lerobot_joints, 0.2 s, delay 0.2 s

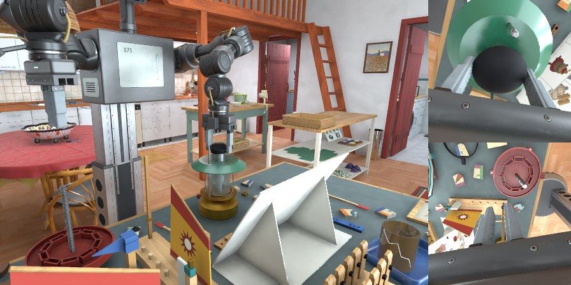R joints 132 56 -133 102 -78 21 34, 479 -448 401, 0 0 -100, -99 -10 0, 15. L joints 101 0 -117 89 -65 11 96, 511 45 244, 0 0 -100, 99 11 0, 75. Torso joints 901. Base. Camera 1078 -663 490, -62 75 -24, 77 64 0
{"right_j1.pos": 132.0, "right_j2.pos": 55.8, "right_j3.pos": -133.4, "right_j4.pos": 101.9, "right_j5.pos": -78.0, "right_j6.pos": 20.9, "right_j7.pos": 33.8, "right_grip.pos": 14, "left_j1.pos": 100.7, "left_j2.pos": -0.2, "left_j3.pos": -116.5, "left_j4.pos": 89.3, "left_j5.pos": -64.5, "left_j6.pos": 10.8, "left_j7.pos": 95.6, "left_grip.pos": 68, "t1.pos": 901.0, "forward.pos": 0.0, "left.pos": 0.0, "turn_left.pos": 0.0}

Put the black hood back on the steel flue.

{"right_j1.pos": 132.0, "right_j2.pos": 55.7, "right_j3.pos": -133.4, "right_j4.pos": 101.9, "right_j5.pos": -78.0, "right_j6.pos": 20.9, "right_j7.pos": 33.8, "right_grip.pos": 14, "left_j1.pos": 99.8, "left_j2.pos": -0.3, "left_j3.pos": -116.8, "left_j4.pos": 88.9, "left_j5.pos": -64.2, "left_j6.pos": 10.1, "left_j7.pos": 95.3, "left_grip.pos": 59, "t1.pos": 901.0, "forward.pos": -0.1, "left.pos": 0.0, "turn_left.pos": 0.0}
